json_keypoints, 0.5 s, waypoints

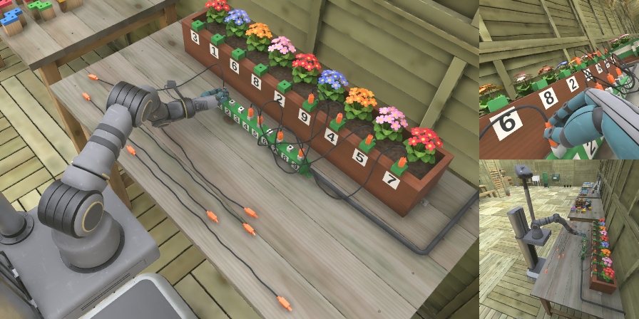R 639 218 77, 93 29 -22, 34 -91 22, 5, tips 15 29 105, 18 46 106, 5 47 108. Base. Camera 12 -572 1035, 40 45 -79, 75 -66 0
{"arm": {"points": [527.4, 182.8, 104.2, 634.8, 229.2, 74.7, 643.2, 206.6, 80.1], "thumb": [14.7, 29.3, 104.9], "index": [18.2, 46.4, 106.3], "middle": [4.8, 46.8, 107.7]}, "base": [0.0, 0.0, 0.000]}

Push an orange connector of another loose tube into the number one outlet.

{"arm": {"points": [527.8, 182.8, 104.7, 630.0, 243.3, 72.0, 648.9, 192.4, 84.2], "thumb": [12.2, 12.7, 105.0], "index": [18.0, 64.9, 105.7], "middle": [3.5, 65.2, 105.2]}}
